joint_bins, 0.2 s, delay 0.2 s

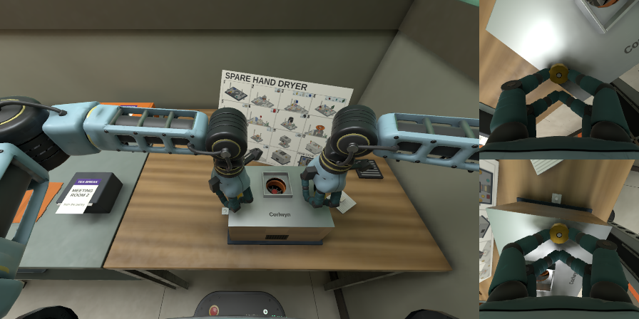R joints 107 59 -110 129 -86 81 60, 368 -189 956, 0 0 -100, -99 -15 0, 20, tips 18 -18 130, 19 18 131, -19 4 126, -19 -4 126. L joints 92 25 -94 116 -89 87 -48, 358 22 956, 0 1 -100, -75 -66 0, 20, tips 18 18 130, 19 -18 131, -19 -4 126, -19 4 126. Torso joints 698. Base. Camera 130 -1 1393, 63 1 -78, 1 -100 0

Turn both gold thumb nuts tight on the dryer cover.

132 127 123 124 130 126 173 12 128 128 128 128 128 128 128 128 128 128 128 128 130 129 126 126 129 125 75 11 128 128 128 128 128 128 128 128 128 128 128 128 128 128 128 128
